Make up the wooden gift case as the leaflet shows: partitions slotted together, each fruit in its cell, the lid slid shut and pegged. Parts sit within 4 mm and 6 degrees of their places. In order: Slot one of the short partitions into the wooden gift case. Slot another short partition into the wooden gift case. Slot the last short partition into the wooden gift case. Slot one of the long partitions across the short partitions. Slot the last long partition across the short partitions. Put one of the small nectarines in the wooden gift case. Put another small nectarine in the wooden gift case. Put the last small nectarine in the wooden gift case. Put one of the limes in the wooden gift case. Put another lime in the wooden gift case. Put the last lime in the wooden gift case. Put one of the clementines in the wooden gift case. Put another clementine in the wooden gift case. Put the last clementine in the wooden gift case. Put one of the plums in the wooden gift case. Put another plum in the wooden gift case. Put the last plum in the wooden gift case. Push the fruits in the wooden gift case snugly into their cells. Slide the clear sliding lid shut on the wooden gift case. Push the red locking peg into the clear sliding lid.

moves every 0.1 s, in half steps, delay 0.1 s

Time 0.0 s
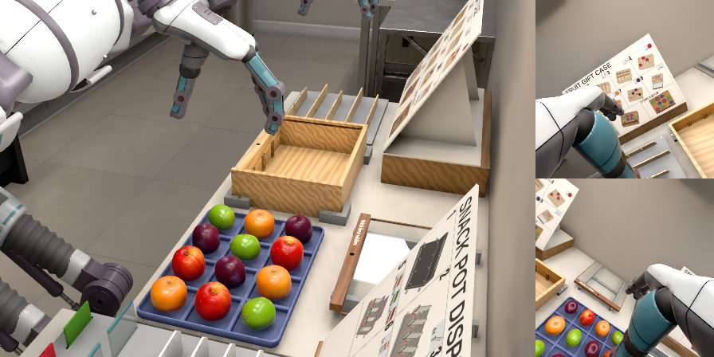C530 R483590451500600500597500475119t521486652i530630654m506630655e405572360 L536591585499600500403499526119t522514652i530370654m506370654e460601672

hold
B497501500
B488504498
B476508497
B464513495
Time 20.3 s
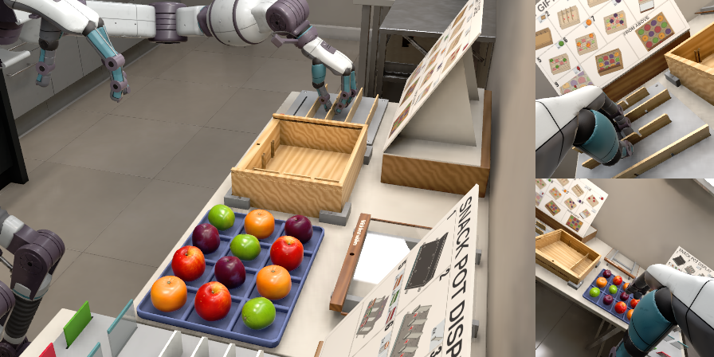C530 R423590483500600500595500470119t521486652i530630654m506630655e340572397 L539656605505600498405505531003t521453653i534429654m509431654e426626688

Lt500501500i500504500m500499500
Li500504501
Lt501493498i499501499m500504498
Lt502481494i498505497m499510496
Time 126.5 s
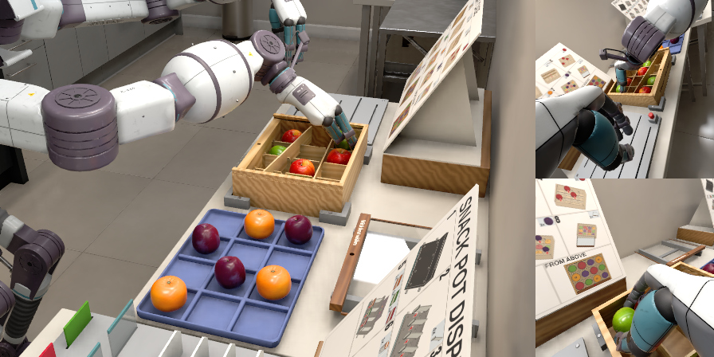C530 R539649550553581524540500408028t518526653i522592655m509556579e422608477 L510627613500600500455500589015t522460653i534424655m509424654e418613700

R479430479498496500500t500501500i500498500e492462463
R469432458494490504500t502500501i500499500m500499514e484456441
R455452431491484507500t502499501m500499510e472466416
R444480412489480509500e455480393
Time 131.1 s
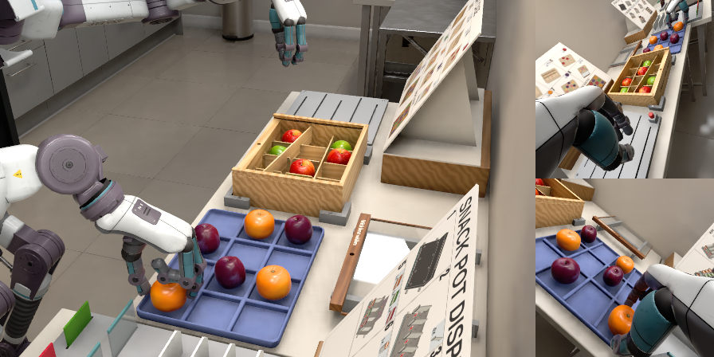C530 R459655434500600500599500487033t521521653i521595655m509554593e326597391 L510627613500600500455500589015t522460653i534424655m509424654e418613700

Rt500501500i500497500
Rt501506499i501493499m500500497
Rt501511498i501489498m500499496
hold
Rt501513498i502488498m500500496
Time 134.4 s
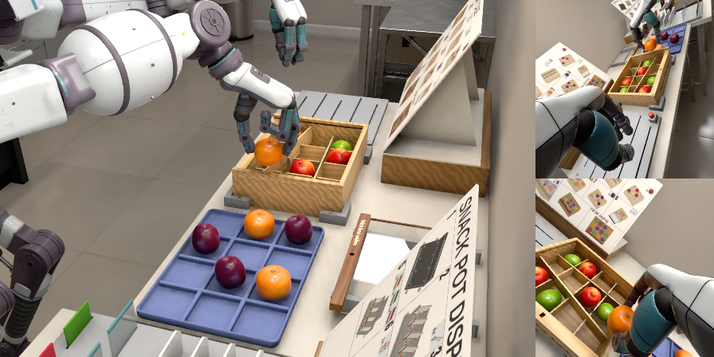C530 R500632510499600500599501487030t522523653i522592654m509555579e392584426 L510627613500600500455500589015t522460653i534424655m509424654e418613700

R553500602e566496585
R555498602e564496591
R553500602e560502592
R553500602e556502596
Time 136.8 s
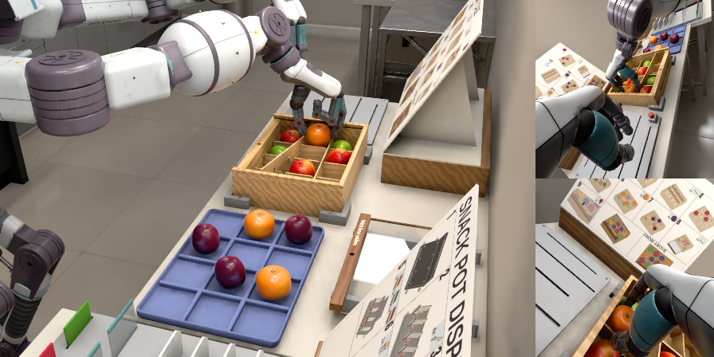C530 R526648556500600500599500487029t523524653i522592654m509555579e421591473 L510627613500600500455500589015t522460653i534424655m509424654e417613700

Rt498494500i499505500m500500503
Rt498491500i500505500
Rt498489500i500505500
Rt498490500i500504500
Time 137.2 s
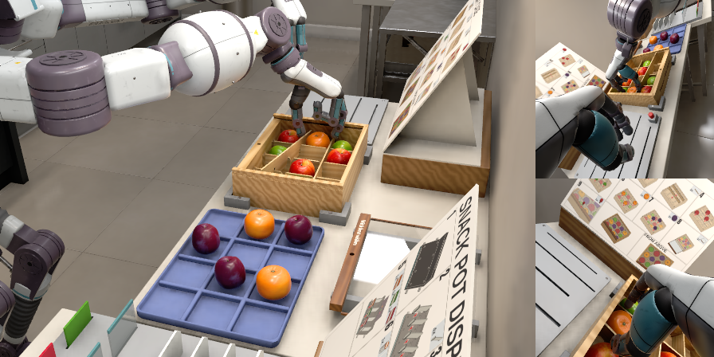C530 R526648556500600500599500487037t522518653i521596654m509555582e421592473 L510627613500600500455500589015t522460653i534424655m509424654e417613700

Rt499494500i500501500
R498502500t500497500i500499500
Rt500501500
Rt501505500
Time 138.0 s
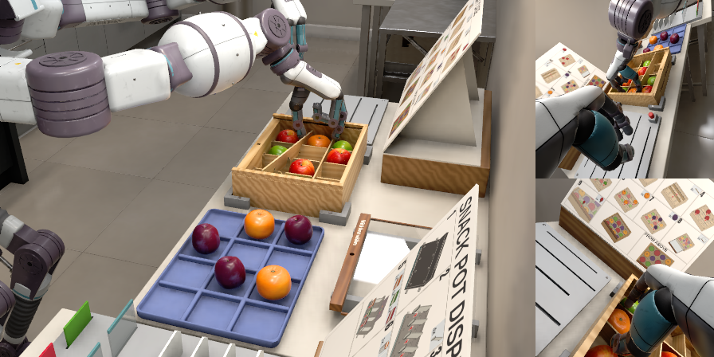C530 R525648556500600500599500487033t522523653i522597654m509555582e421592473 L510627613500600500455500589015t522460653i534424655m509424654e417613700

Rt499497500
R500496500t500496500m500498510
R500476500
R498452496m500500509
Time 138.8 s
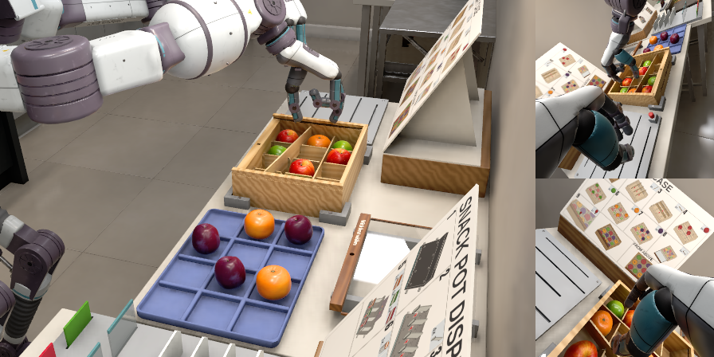C530 R522635550501600495600498492035t521520653i522597654m509555593e419584469 L510627613500600500455500589015t522460653i534424655m509424654e417613700

R450500402478474499500e454484407
R451502400476474498500e450480410
R450502402476476498500e446478414
R448500402476476496500e442482416
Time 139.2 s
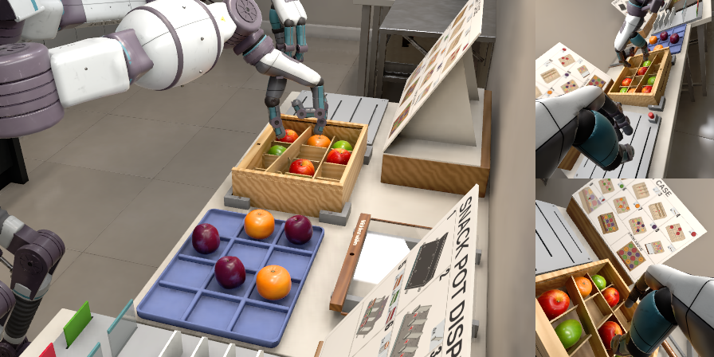C530 R512635529507597479599495511036t521520653i522597654m509555593e410581450 L510627613500600500455500589015t522460653i534424655m509424654e418614700

R446502402476476498500e437486418
R449502400476476498500e433490419
R449504400476476498500e431492423
R450508402478476499500e429496427
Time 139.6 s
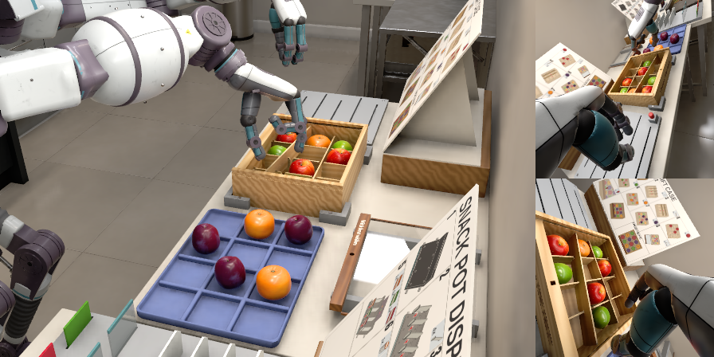C530 R502635507515592464596496529036t521520653i522597654m509555593e397577432 L510627613500600500455500589015t522460653i534424655m509424654e417613700

R452522409478476499500e428506431
R457532417480480499500e436512442
R470542444488486499500e455512461
R486540473494494500500e481516483
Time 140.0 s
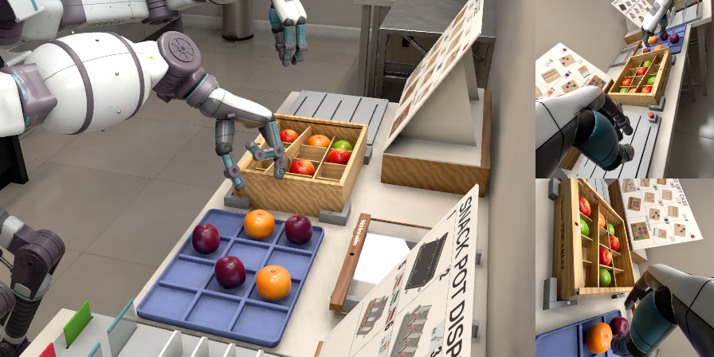C530 R493639488524585454589499545036t521520653i522597654m509555593e382578417 L510627613500600500455500589015t522460653i534424655m509424654e418614700

R496526494498498502500
hold
hold
hold
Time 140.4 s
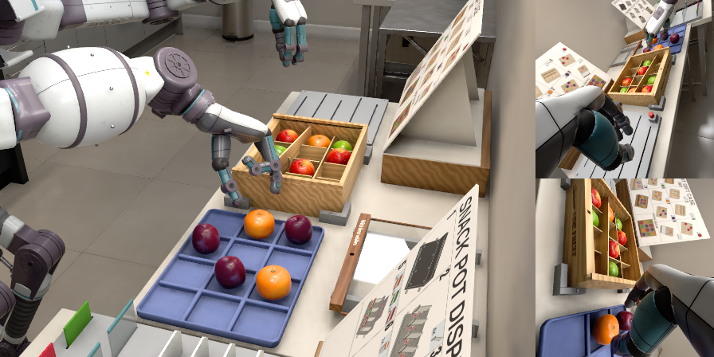C530 R492644487524585453589500546036t521520653i522597654m509555593e379581415 L510627613500600500455500589015t522460653i534424655m509424654e418614700

hold
hold
R498516496t500496500i500503500
R497530492t500494500i500505500
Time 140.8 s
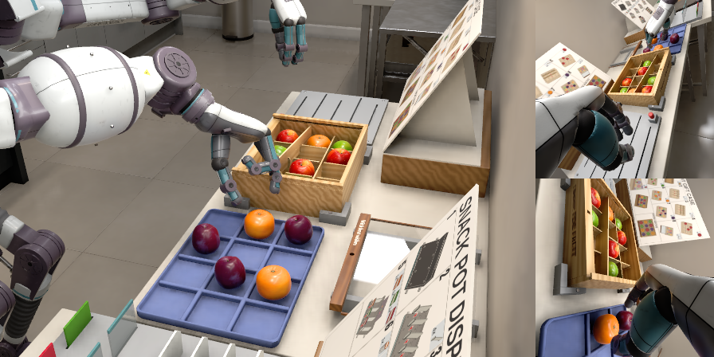C530 R492644487524585453589500546036t521520653i522597654m509555593e379581415 L510627613500600500455500589015t522460653i534424655m509424654e418614700

R497544488
R501546486e498522496
R503542486e496516496
R505528490
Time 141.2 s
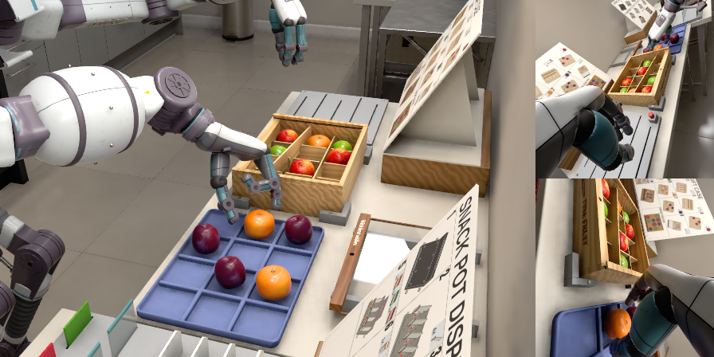C530 R491653484524585453589500546043t521514653i522601654m509555593e378585414 L510627613500600500455500589015t522460653i534424655m509424654e418614700

R502512496
R500508500
hold
hold
Rt500503500i500498500
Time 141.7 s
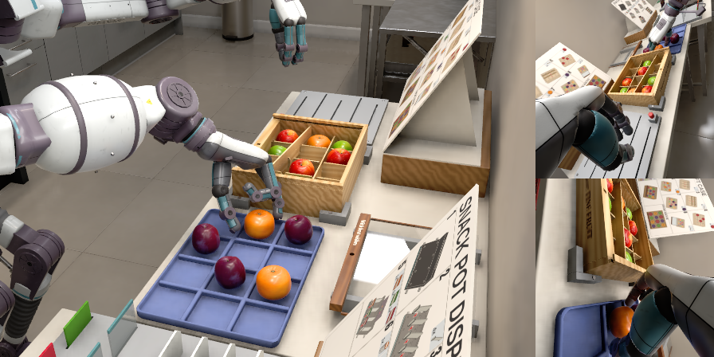C530 R492656483524585453589500546044t521514653i522601654m509555593e378587414 L510627613500600500455500589015t522460653i534424655m509424654e417613700

Rt500507500i500495500
Rt500506500i500495500
Rt500505500i500495500
Rt500504500i500495500
Ri500495500
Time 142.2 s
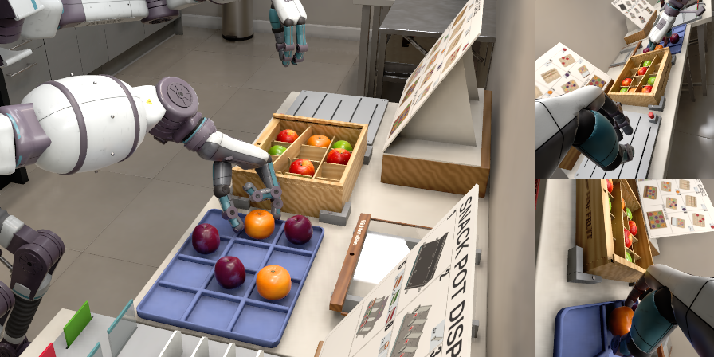C530 R492655483524585453589500546035t521520653i522596654m509555593e378587414 L510627613500600500455500589015t522460653i534424655m509424654e417613700

Rt500503500i500496500
Rt500504500i500496500
Rt500501500i500499500
Rt501505499i501495499m500500498
Rt501509498i501490498m500499496
Rt501511498i501489498
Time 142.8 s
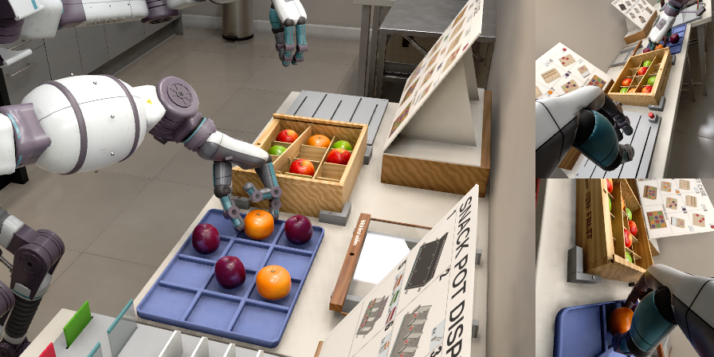C530 R492655483524585453589500546030t521523653i522592655m509555592e378587414 L510627613500600500455500589015t522460653i534424655m509424654e417613700

Rt500512498i501489498m500500496
Rm500500496
Ri501489499m500500496
Rm500500496
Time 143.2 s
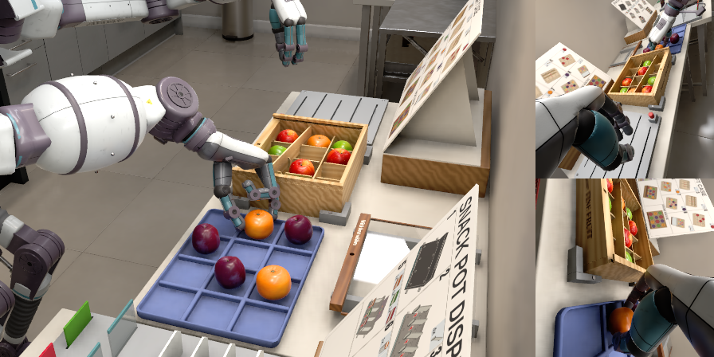C530 R492656483524585453589500546027t521525653i522591654m509554587e378587414 L510627613500600500455500589015t522460653i534424655m509424654e417613700

hold
Rm500500496
hold
R500498500t501511499m500500497
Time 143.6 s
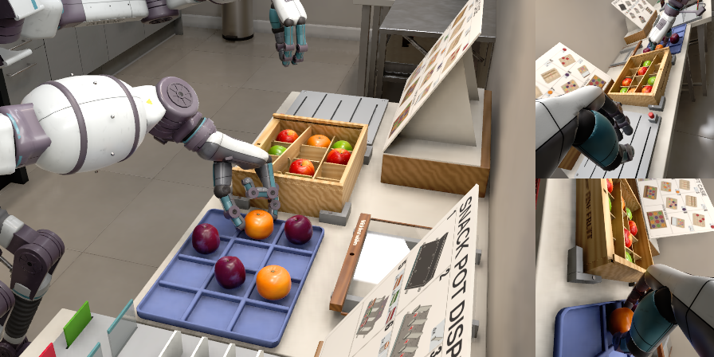C530 R492655483524585453589500546027t521525653i522590655m509554583e378587414 L510627613500600500455500589015t522460653i534424655m509424654e417613700

R500488500m500501498
R500476500
R500464500
R500452502
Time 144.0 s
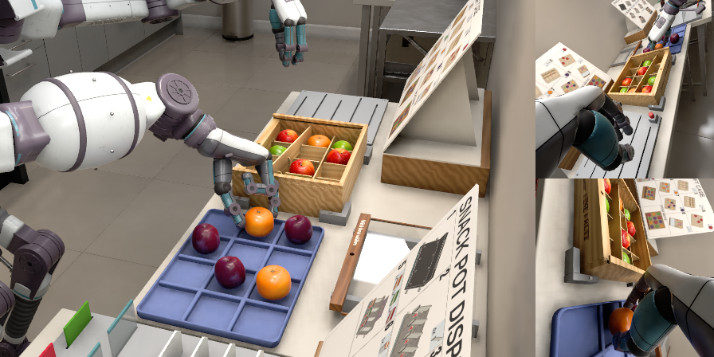C530 R492653483524585453589500546027t521525653i522590655m509555580e378586414 L510627613500600500455500589015t522460653i534424655m509424654e417613700

R504426504e498458504
R511408509e505446512
R540422529e532458532
R569448549e560474554
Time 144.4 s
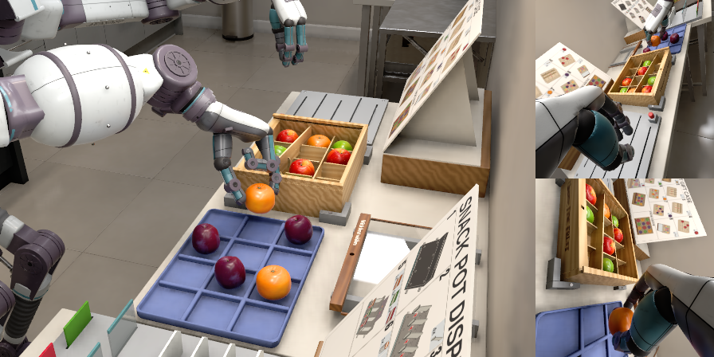C530 R493639484525585453589500546027t521525653i522590655m509555580e378578414 L510627613500600500455500589015t522460653i534424655m509424654e418614700

R588478562e579490572
R594494566e581500578
R592502566e575502579
R584498562e569504579
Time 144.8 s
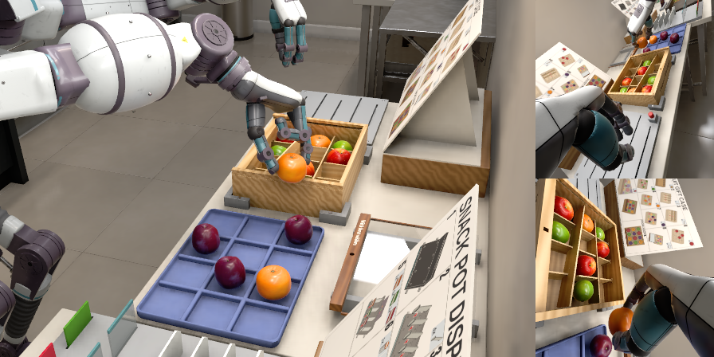C530 R510632496523585453589501546027t521525653i522590655m509555579e392575428 L510627613499600500455500589015t522460653i534424655m509424654e418614700

R565498548e550506562
R544504533e533508542
R525498516
hold
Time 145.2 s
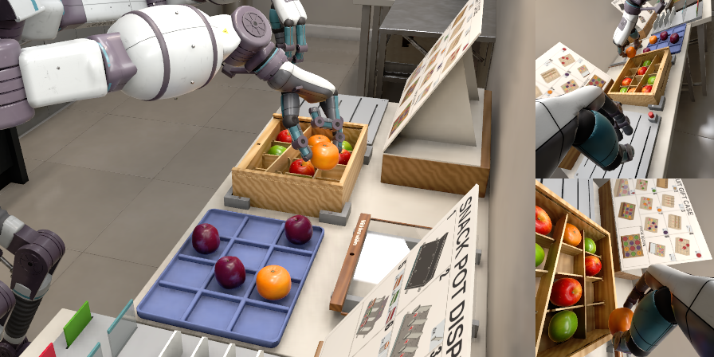C530 R524632506523585453589501546027t521525653i522590655m509555579e404576442 L510627613500600500455500589015t522460653i534424655m509424654e418613700

hold
hold
R500518502
R498536504
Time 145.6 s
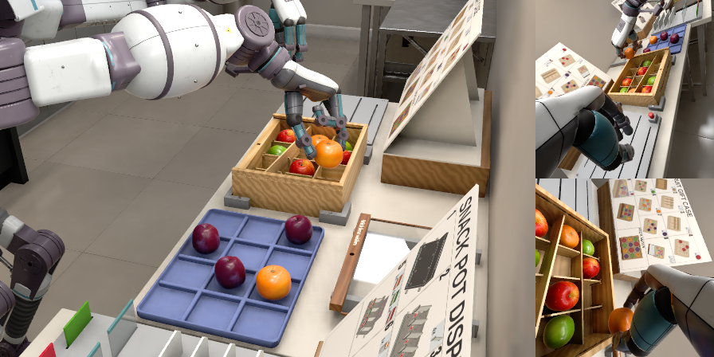C530 R525632507524585453589500546027t521525653i522590655m509555579e404576443 L510627613500600500455500589015t522460653i534424655m509424654e418613700

R496548504
R498548504e502522498
R498546502e502516500
R498540502
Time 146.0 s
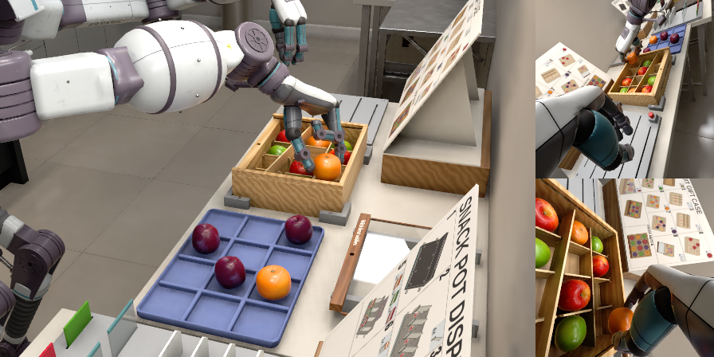C530 R524641508524585453589500546027t521525653i522590655m509555579e405580443 L510627613500600500455500589015t522460653i534424655m509424654e418613700

R500532500
R500530500
hold
R500506500
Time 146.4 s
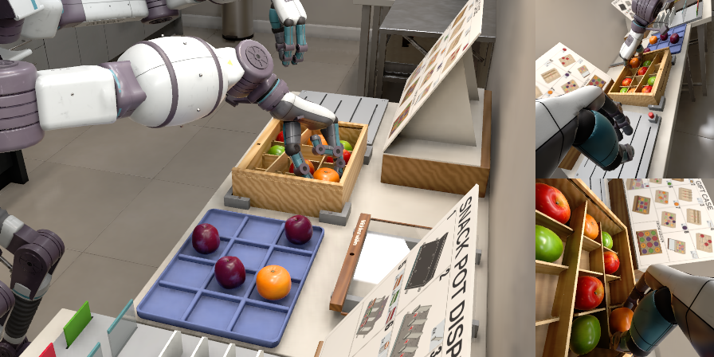C530 R524648508524585453589500546027t521525653i522590655m509555579e406584443 L510627613500600500455500589015t522460653i534424655m509424654e417613700

Rt503510498m500501499
hold
Rt502504499i501495499
Rt500494500i500503500
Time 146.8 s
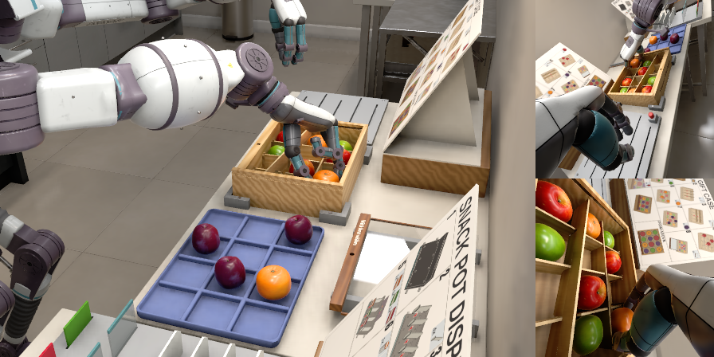C530 R524649508524585453589500546028t521525653i522590655m509556579e406584443 L510627613500600500455500589015t522460653i534424655m509424654e417613700

Rt499492500i499504500
Rt499492500i499505500
Rt499497500i499505500
Rt499499501
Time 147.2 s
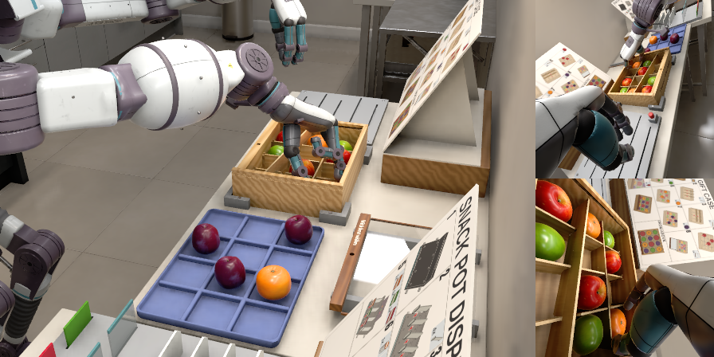C530 R524649508524585453589500546033t521521653i522592655m509556579e406584443 L510627613500600500455500589015t522460653i534424655m509424654e417613700

Rt500501501
Rt500502501i500502500
R500502500500498500500t500503501i500499501
Rt500503500i500497501
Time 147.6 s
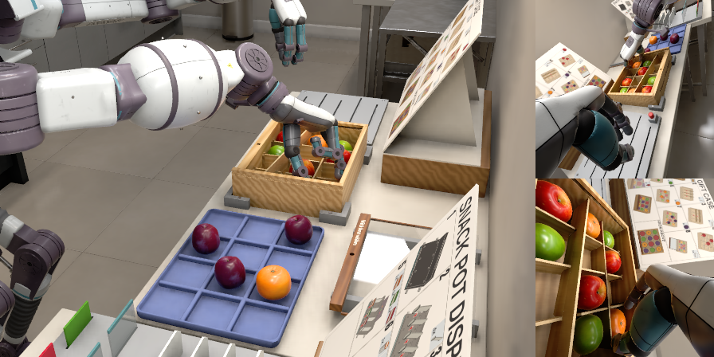C530 R524649508524585453589500546033t521522654i522593654m509556579e406584443 L510627613500600500455500589015t522460653i534424655m509424654e417613700

Rt500501499
Ri500497500
Rt500498499
Rt500502500i500500499m500499503
R500486504t501500500i500503499m500499511
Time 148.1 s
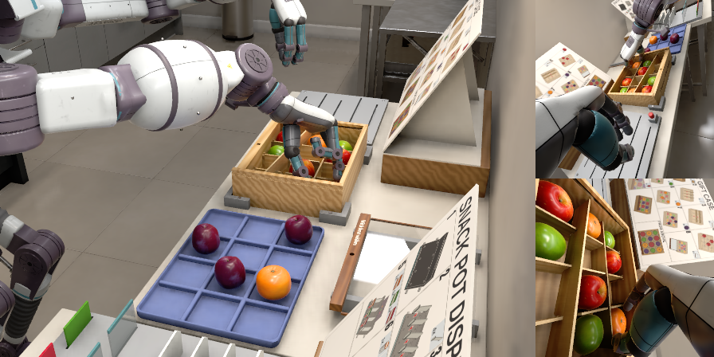C530 R524649508525585453588500547030t521523653i522590655m509556579e406585442 L510627613500600500455500589015t522460653i534424655m509424654e417613700

R497466508i500504499m500499510
R492442499502498502500t500499500m500500508e490466493
R487428481504496504500i500501500m500500506e478464476
R479438448510490507500e459472451
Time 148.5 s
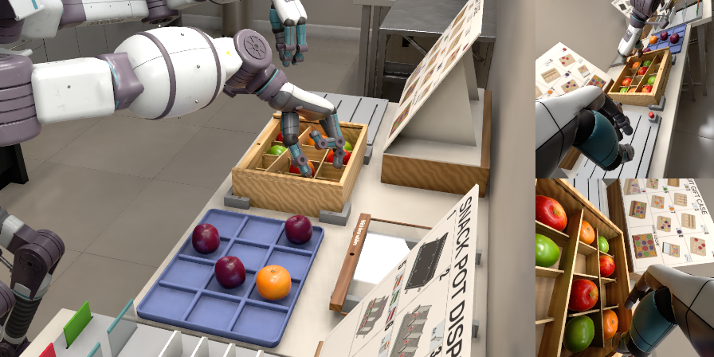C530 R523641508524585454588501548030t522523653i522593654m509555590e405581442 L510627613500600500455500589015t522460653i534424655m509424654e417613700

R472470416515484513500
R469488394519480515500
R467502390519478517500e435526425
R467502392519478517500e442522438
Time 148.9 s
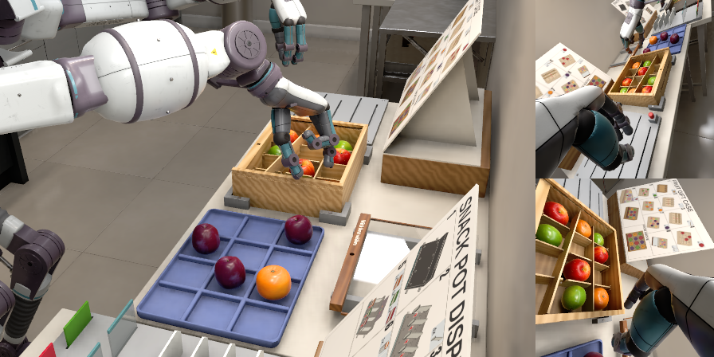C530 R517635491522591466581503558031t521523653i522593654m509555593e394579429 L510627613500600500455500589015t522460653i534424655m509424654e418613700

R469500394519480517500
R467500392519480517500
R467502392519480517500
R467504392519480519500e474532476
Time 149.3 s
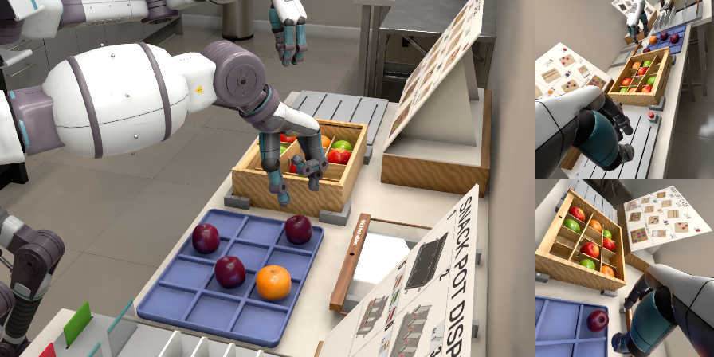C530 R510634470515597480571503570031t521523653i522593654m509555593e383585417 L510627613500600500455500589015t522460653i534424655m509424654e417613700

R469506392519480519500e483526485
R471510398519480517500e489526491
R470526404517480517500e502530500
R479532426513486513500e508528505
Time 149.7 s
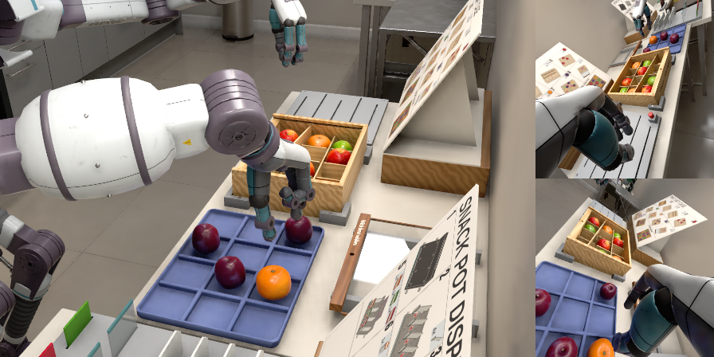C530 R503636448505600495559501580031t521523653i522593654m509555593e378592413 L510627613500600500455500589015t522460653i534424655m509424654e418614700

R487538457507492509500e508524505
R495530484e504512502
hold
R500502500
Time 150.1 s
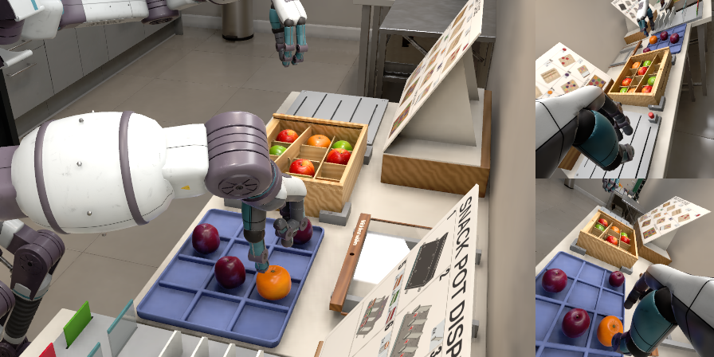C530 R501642440500600500555499584031t521523653i522593654m509555593e378597413 L510627613500600500455500589015t522460653i534424655m509424654e418613700

hold
hold
hold
R498516500t500497500i499502500
R494530500t500494500i499506500
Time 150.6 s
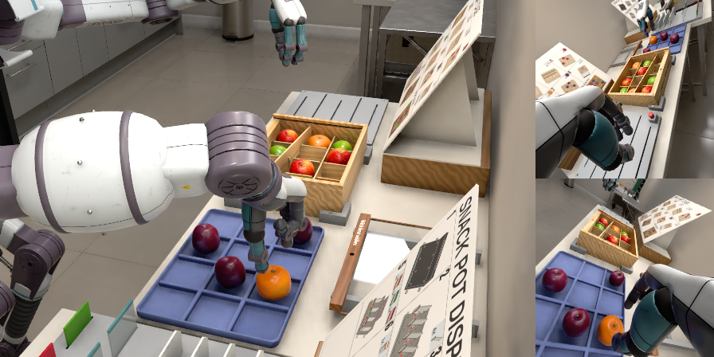C530 R501642440500600500555500584031t521523653i522593654m509555593e378597413 L510627613500600500455500589015t522460653i534424655m509424654e418613700

R494544500t500491500i500508500
R496548500
R496544500t500496500
R498530500
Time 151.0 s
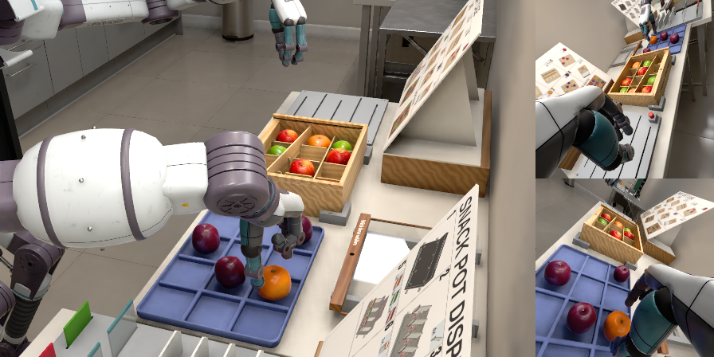C530 R500650440500600500555500584042t521515653i521601654m509555593e377601413 L510627613500600500455500589015t522460653i534424655m509424654e418613700

R500516500
hold
hold
hold
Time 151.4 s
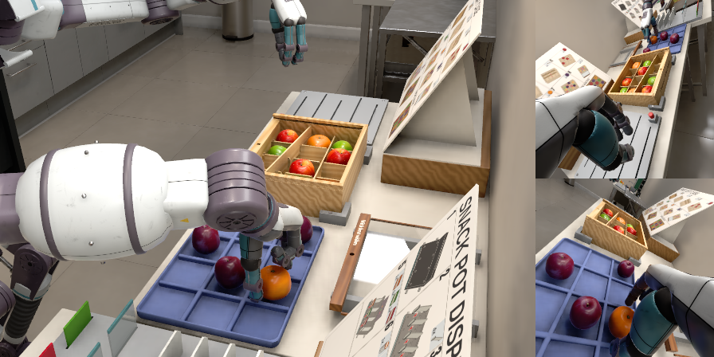C530 R500655440500600500555500584044t521514653i522601654m509555593e377603412 L510627613500600500455500589015t522460653i534424655m509424654e418613700

Rt500505500i500496500
Rt500506500i500495500
Ri500495500
Rt500504500i500495500
Rt500504500i500496500
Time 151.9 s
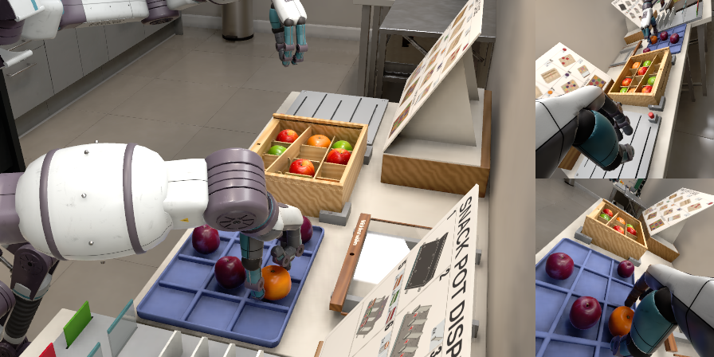C530 R500655440500600500555500584037t521519653i522597654m509555593e377603412 L510627613500600500455500589015t522460653i534424655m509424654e418613700

Ri500496500
Rt500504500i500496500
Rt500501500i500499500m500500499
Rt501506499i501495499m500500497
Rt501510499i501490499m500499496
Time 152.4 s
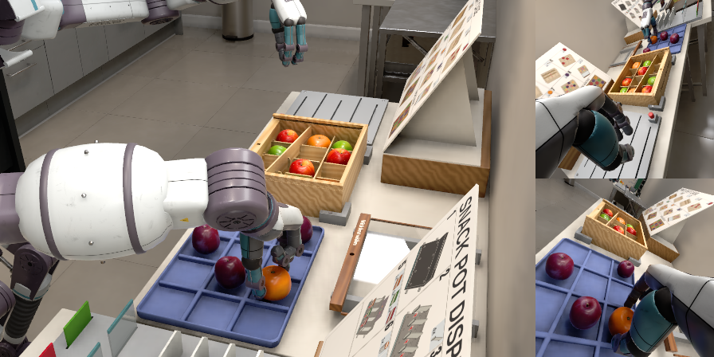C530 R500655440500600500555500584032t521522653i522593654m509555593e377603412 L510627613500600500455500589015t522460653i534424655m509424654e418613700

Rt501511499i501489499m500499496
Rt501512499i501488499m500500496
Rt501512498i502488498m500500496
Rm500500496
